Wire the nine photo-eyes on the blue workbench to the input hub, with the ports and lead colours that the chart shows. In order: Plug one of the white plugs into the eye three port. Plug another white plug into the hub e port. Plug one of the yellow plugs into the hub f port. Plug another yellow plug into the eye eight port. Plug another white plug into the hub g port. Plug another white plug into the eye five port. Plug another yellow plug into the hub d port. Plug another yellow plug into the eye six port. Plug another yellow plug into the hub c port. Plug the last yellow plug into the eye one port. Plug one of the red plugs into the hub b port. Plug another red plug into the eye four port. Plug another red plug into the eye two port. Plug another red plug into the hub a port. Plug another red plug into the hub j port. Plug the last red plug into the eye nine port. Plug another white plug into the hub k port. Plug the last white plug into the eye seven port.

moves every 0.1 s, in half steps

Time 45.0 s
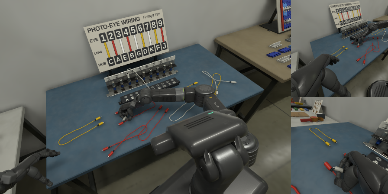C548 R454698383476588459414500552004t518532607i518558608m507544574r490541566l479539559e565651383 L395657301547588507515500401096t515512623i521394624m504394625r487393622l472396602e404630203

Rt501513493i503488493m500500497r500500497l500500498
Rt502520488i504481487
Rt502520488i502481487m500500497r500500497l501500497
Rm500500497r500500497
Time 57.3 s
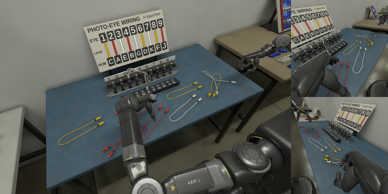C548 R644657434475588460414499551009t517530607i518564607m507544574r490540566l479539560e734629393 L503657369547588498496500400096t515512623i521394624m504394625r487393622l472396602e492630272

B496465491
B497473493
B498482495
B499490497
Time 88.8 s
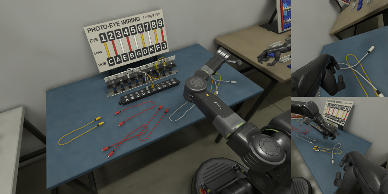C548 R676657445470588464423500564009t517530607i518564607m507544574r490540566l479539560e754630387 L608674454495600504460502409009t517470606i518436608m507457574r490460566l479461560e547628371

L625534482481482452500e550548522
L616536485483484454500e548552518
L602540486485484454500
L572548488487486458500
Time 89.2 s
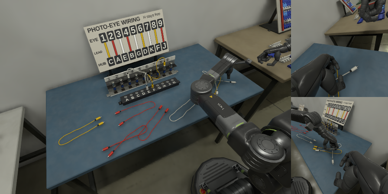C548 R676657445470588464423500564009t517530607i518564607m507544574r490540566l479539560e754630387 L633681450527596492471500404009t517470606i518436608m507457574r490460566l479461560e556638375

L541552491490488465500
L515546496495490475500
L502530498498494486500
L496514498499496494500
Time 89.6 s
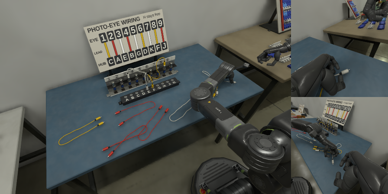C548 R676657445470588464423500564009t517530607i518564607m507544574r490540566l479539560e754630387 L639690449544589490478500403009t518470606i518436608m507457574r490460566l479461560e557649373

L498504498
hold
hold
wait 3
R496496496
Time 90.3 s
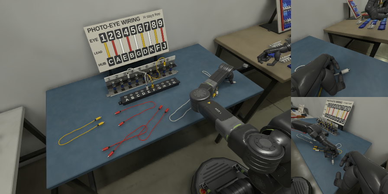C548 R676657445470588464423500564009t517530607i518564607m507544574r490540566l479539560e754630387 L639691449545589490478500402009t518470606i518436608m507457574r490460566l479461560e557649373

hold
hold
hold
L506502499t500502500i500497499
L514508502
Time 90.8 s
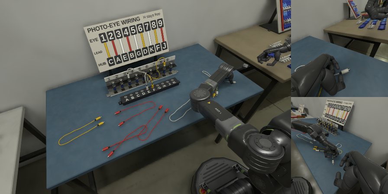C548 R676657445470588464423500564009t517530607i518564607m507544574r490540566l479539560e754630387 L639691450545589490478500402009t517471606i518436608m507457574r490460566l479461560e557649373

L522516503i499498500
L526522505
L520526502
L510524499
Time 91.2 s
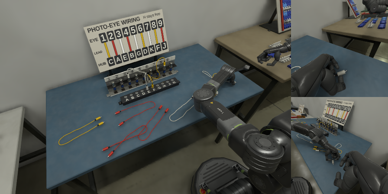C548 R676657445470588464423500564009t517530607i518564607m507544574r490540566l479539560e754630387 L644695451545589490478500402012t518472606i517433608m507457574r490460566l479461560e562652374

L502520498500500498500
L500512498
hold
L498500498
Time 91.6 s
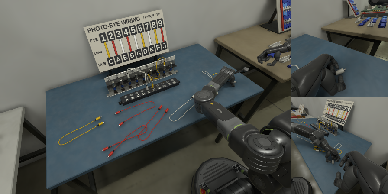C548 R676657445470588464423500564009t517530607i518564607m507544574r490540566l479539560e754630387 L645698451546588490478500402012t518472606i517434608m507457574r490460566l479461560e563654374

hold
hold
hold
Lt500495500i501505500
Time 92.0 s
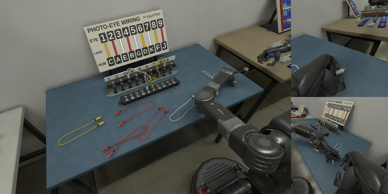C548 R676657445470588464423500564009t517530607i518564607m507544574r490540566l479539560e754630387 L645699451546588490478500402012t518472606i517434608m507457574r490460566l479461560e563654374

hold
hold
Li500505500
Li500505500
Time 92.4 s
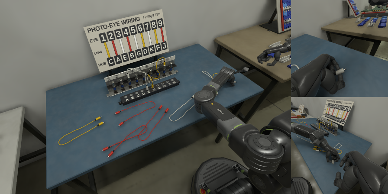C548 R676657445470588464423500564009t517530607i518564607m507544574r490540566l479539560e754630387 L644699451546588490478500402004t518467606i518440608m507457574r490460566l479461560e563654374

Lt499499500
Lt500498499i501503499
Lt501489495i502511494m500500498r500500497l500500498
Lt502482490i504517489m500500497
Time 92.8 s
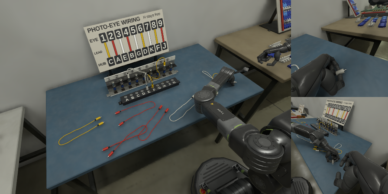C548 R676657445470588464423500564009t517530607i518564607m507544574r490540566l479539560e754630387 L644699451546588490478500402001t518466605i519443607m507457573r490460565l479461559e563654374

Lt502482490i504517489m500500497r500500497l501500497
Lt501486493i502513493m500500497r500500497l501499497
Lt501491496i502509496m500500497r500500497
Lm500500497r500500497l500500498
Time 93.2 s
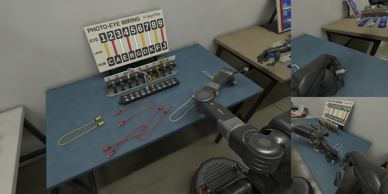C548 R676657445470588464423500564009t517530607i518564607m507544574r490540566l479539560e754630387 L644699451546588490478500402001t518466606i521443607m507457569r490460561l479460555e563654374

Lt501490496i499510495m500500497r500500497l500500498
Lt501491496m500500497l500500498
L500496498t501489495i501512494m500500497r500499497l500499498
L500490498t501486493i502513492m500500497l500499498
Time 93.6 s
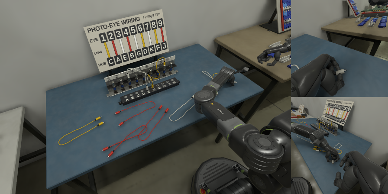C548 R676657445470588464423500564009t517530607i518564607m507544574r490540566l479539560e754630387 L644699451546588489478500402001t517466606i519443608m507457565r490459558l479460553e563654374

L498480498t501487494i502513493m500499498r500499498l500499498e500484504
L498468496t502491496i502510495m500499498r500499498e495478506
L498456496m500499499l500499499
L500454496t502490495m500499499r499499499
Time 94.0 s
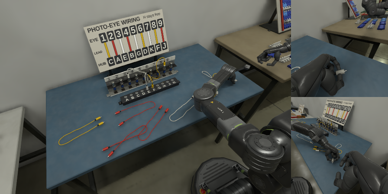C548 R676657445470588464423500564009t517530607i518564607m507544574r490540566l479539560e754630387 L644693451546588490478500402002t517466606i521443608m507455563r490458556l478459551e562650374

L500454498r499498499e497460508
L500468498e499462508
L498482498e501476506
hold
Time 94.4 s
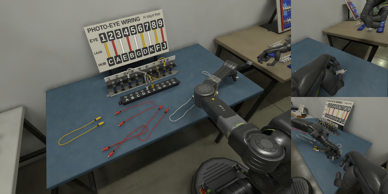C548 R676657445470588464423500564009t517530607i518564607m507544574r490540566l479539560e754630387 L644688451546588490478500402002t517466606i520443608m507455562r490457555l478458551e561644375

hold
hold
L482494496503502506500
L460492493505504513500
L425486489509506525500
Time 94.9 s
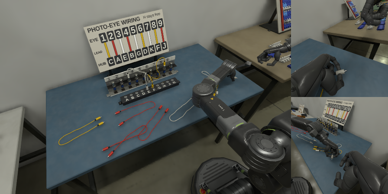C548 R676657445470588464423500564009t517530607i518564607m507544574r490540566l479539560e754630387 L641687450542590490477500403002t517466606i520443608m507455562r490457555l478458551e559643375

L395482484512506534500t502489495i500511494
L377478482516508540500t503487493i501512492e429450474
L369478481515508542500t503485492i502514491e429448470
L369478481517510542500t503483491i504516490e430452464
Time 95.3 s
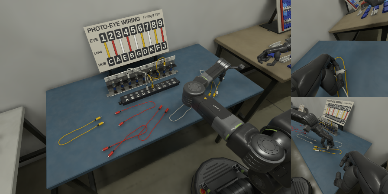C548 R676657445470588464423500564009t517530607i518564607m507544574r490540566l479539560e754630387 L614684448514599500471504404002t517466606i518443608m507455562r490457555l478458551e545635370

L367480481517510542500t503481489i504517489e430460458
L367480481519510542500t503480488i504519487e435464454
L365480481520508540500e435468448
L368482479521508541500e438472445
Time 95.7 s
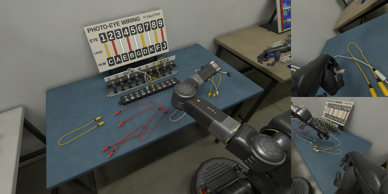C548 R676657445470588464423500564009t517530607i518564607m507544574r490540566l479539560e754630387 L587680445487598514464508407001t517465606i519443608m507455562r490457555l478458551e531627361

L368484479521508541500t503482489i504517489e440476441
L368484479523508541500t502482490
L367484481524508539500t502485492i503514492
L365484481524510539500t502486493i503513493
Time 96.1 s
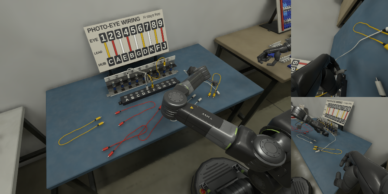C548 R676657445470588464423500564009t517530607i518564607m507544574r490540566l479539560e754630387 L560677443463588531455512411001t517465606i518443608m507455562r490457555l478458551e519624348

L365484481526510537500t502491495i502509495e449504422
L366486479528508537500e453510420
L368486479528508535500e457516417
L371492485526508535500t501490495e466526426
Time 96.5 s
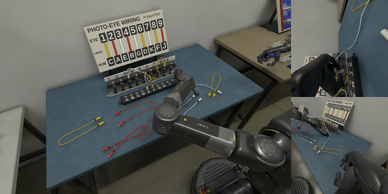C548 R676657445470588464423500564009t517530607i518564607m507544574r490540566l479539560e754630387 L532673440445568548447516417002t518466606i519443608m507455562r490457555l478458551e509626332

L380498494526508533500e477534441
L398516512523506527500
L417526525520506522500t501488494i502512493
L438532531514504516500t501489494i502511493
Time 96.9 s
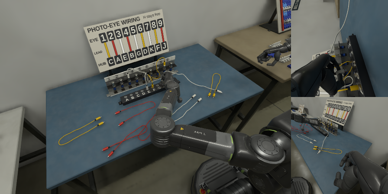C548 R676657445470588464423500564009t517530607i518564607m507544574r490540566l479539560e754630387 L513676444437550560440517422002t517466606i520443608m507455562r490457555l478458551e506634324

L454532529511502511500t502488494i502512493
L472524519
L485514510
Li494508495
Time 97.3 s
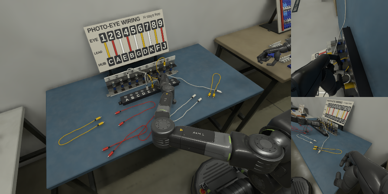C548 R676657445470588464423500564009t517530607i518564607m507544574r490540566l479539560e754630387 L508681448436546562439518423000t515465606i527445608m507455562r490457555l478458551e507641326

Lt503490495i493507496
hold
Li500510494
hold
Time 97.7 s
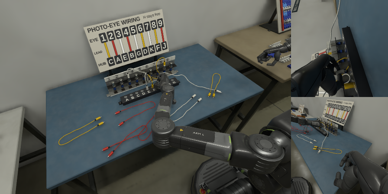C548 R676657445470588464423500564009t517530607i518564607m507544574r490540566l479539560e754630387 L508681448436546562439518423002t517466606i520443609m507455562r490457555l478458551e507641326

hold
hold
hold
hold
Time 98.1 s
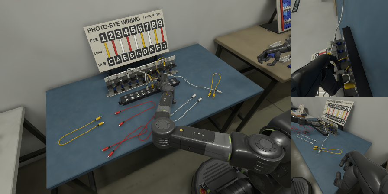C548 R676657445470588464423500564009t517530607i518564607m507544574r490540566l479539560e754630387 L508681448436546562439518423001t516466606i522443608m507455562r490457555l478458551e507641326

hold
hold
hold
hold
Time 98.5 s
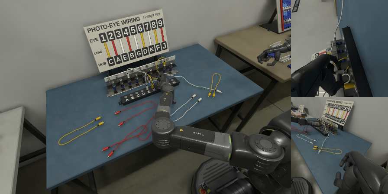C548 R676657445470588464423500564009t517530607i518564607m507544574r490540566l479539560e754630387 L508681448436546562439518423001t516466606i522443608m507455562r490457555l478458551e507641326

hold
hold
hold
hold
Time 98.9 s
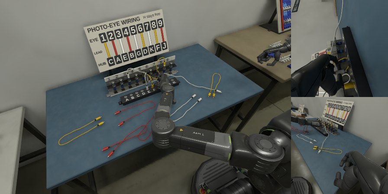C548 R676657445470588464423500564009t517530607i518564607m507544574r490540566l479539560e754630387 L508681448436546562439518423001t516466606i522443608m507455562r490457555l478458551e507641326

hold
L494502501505500493500
L490506503507500489500
L490510501505500491500
L496506500
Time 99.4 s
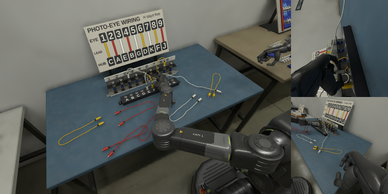C548 R676657445470588464423500564009t517530607i518564607m507544574r490540566l479539560e754630387 L507682449438547563440523423001t516466606i522443608m507455562r490457555l478458551e507644325

L500506498502500498500
L500506498
L500506498502500498500
L498504498502500498500
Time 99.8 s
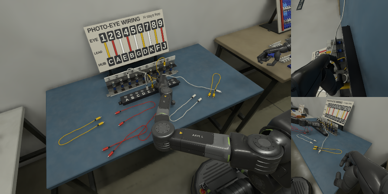C548 R676657445470588464423500564009t517530607i518564607m507544574r490540566l479539560e754630387 L506684449439547563440525424001t516465606i522443608m507455562r490457555l478458551e508646325

L498504496502500498500
L501506494502500498500t503489495i499511494
L503506494502500498500t503487493i499513492
L501508494502500498500t503485492i498515491
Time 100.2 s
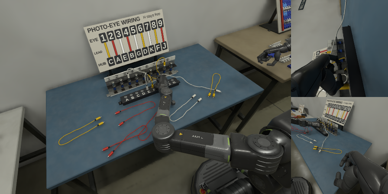C548 R676657445470588464423500564009t517530607i518564607m507544574r490540566l479539560e754630387 L507684449439547564441527424001t515465606i524444608m507455562r490457555l478458551e508648325

L501510492502500498500t504483490i498516490
L503508492t505481489i503518488
Lt506479487i504520486
L502506496500500498500
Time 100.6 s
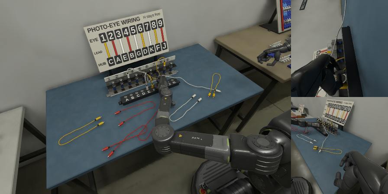C548 R676657445470588464423500564009t517530607i518564607m507544574r490540566l479539560e754630387 L507685448439546565441528425001t514465606i518443608m507455562r490457555l478458551e508650324

hold
hold
hold
hold
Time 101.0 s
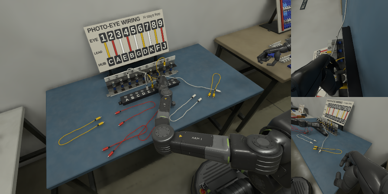C548 R676657445470588464423500564009t517530607i518564607m507544574r490540566l479539560e754630387 L507685448440546565441529425001t514465606i519443608m507455562r490457555l478458551e508650324

hold
hold
L506510497502502498500
L508514497504502496500
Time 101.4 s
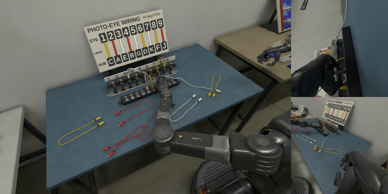C548 R676657445470588464423500564009t517530607i518564607m507544574r490540566l479539560e754630387 L507685448440546566441530425001t513465606i519443608m507455562r490457555l478458551e508651323

L508520497505500494500
L506522497505500494500
L504526496
L504528498
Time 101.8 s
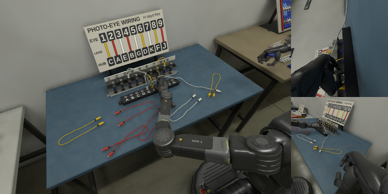C548 R676657445470588464423500564009t517530607i518564607m507544574r490540566l479539560e754630387 L507686448441545567442534426000t512464606i518443608m507455562r490457555l478458551e509656322

L504526498
hold
hold
hold
hold
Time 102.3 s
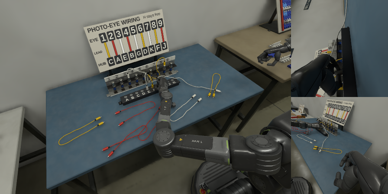C548 R676657445470588464423500564009t517530607i518564607m507544574r490540566l479539560e754630387 L507687448441545567442534426000t512464606i518443608m507455562r490457556l478458551e510656322

hold
L506504499489502505500t508481488i504519487m500500501r500500501
L508494499483502510500t507489494i502511493m500501504r500502504l500501501
L506492499485500510500t506499499i500499498m500501506r501504505l501502505
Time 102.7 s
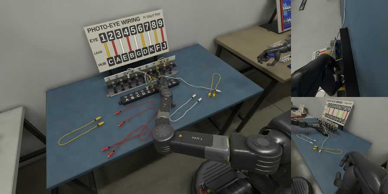C548 R676657445470588464423500564009t517530607i518564607m507544574r490540566l479539560e754630387 L508686448439547564440526424001t513465606i518443608m507456565r490458558l478459551e508651324

Lt505505500i499493500m500502508r500502508l501502508
Lt504506500i499492500m500501505r500501507
L504496496t503506500i499493500r500500506
L507494491t502502500i500498500m499499504r500500504
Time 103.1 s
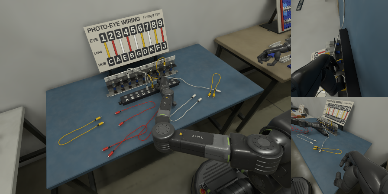C548 R676657445470588464423500564009t517530607i518564607m507544574r490540566l479539560e754630387 L508686448439547563440524424011t518472606i517435608m507457571r490460566l479461559e508648325

L514492483t500499500r500499503l500500501
L528482469498500498500
L541472454496500496500i500501500m500500501r500500499e485464474
L557452440491498489500e481444470
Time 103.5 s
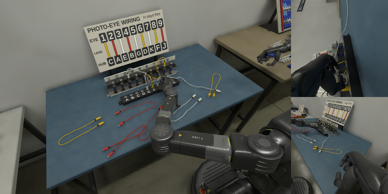C548 R676657445470588464423500564009t517530607i518564607m507544574r490540566l479539560e754630387 L514683443439549563440524423010t518470606i518435608m506456574r490459568l478461560e506645321

L564442431484496482500
L557442426477494475500
L545448425471492469500
R498498498 L528456429466490462500
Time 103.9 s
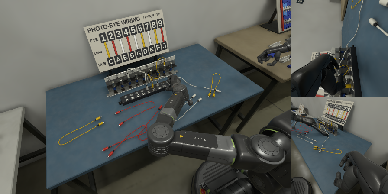C548 R676657445470588464423500564009t517530607i518564607m507544574r490540566l479539560e754630387 L526672426447568551448521417009t518470606i518435608m506456574r490460566l478461560e503632314

L516462431463490455500
L508468434463490451500
L504470434464490450500
L503470436466490448500
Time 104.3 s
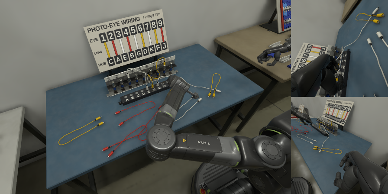C548 R676657445470588464423500564009t517530607i518564607m507544574r490540566l479539560e754630387 L528668414467589531459515410009t518470606i518435608m506456574r490460566l478461560e502623307

L503468436468490448500
L503470436470490446500
L503470436470490446500
L502472434472490444500
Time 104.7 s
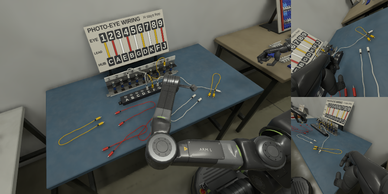C548 R676657445470588464423500564009t517530607i518564607m507544574r490540566l479539560e754630387 L531663399503600507470507405009t518470606i518435608m506456574r490460566l478461560e502622299

L502474434474490445500e498504462
L501476436476490445500e501506458
L501478442480490449500
L501482456484492460500
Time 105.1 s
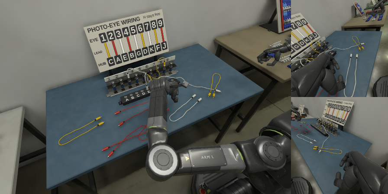C548 R676657445470588464423500564009t517530607i518564607m507544574r490540566l479539560e754630387 L532658386538592493478502402009t518470606i518435608m506456574r490460566l478461560e502624291

L501488470489496473500
L500494484494498485500
hold
hold
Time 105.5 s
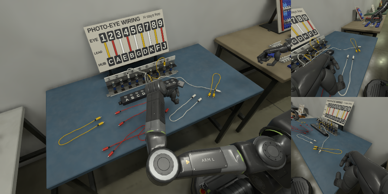C548 R676657445470588464423500564009t517530607i518564607m507544574r490540566l479539560e754630387 L533657383546588490480500402009t518470606i518435608m506456574r490460566l478461560e502625288

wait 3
L500500502
hold
L500500500
hold
hold
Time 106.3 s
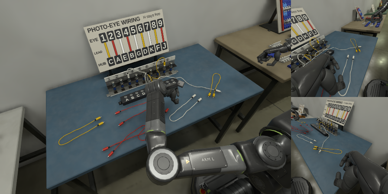C548 R676657445470588464423500564009t517530607i518564607m507544574r490540566l479539560e754630387 L533657384546588490480500402009t518470606i518435608m506456574r490460566l478461560e502625288

B504500500
B515499501
B531499501
B544499502
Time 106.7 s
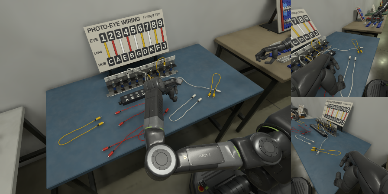C548 R674656449470588464423499564009t517530607i518564607m507544574r490540566l479539560e752630393 L531656387546589491480501402009t518470606i518435608m506456574r490460566l478461560e500625293

B551498502
B550498502
B543498501
B528499501
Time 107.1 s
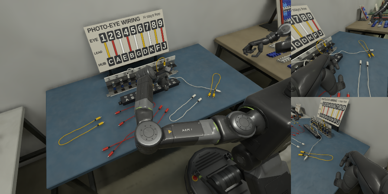C548 R664658472471588463423501563009t517530607i518564607m507544574r490540566l479539560e744630412 L522658410546588490480499402009t518470606i518435608m506456574r490460566l478461560e493625311

B512499500
hold
hold
hold
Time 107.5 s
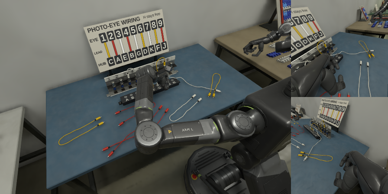C548 R665656471470588464423500563009t517530607i518564607m507544574r490540566l479539560e744630414 L522656409546588491480500402009t518470606i518435608m506456574r490460566l478461560e492625313

hold
hold
hold
hold
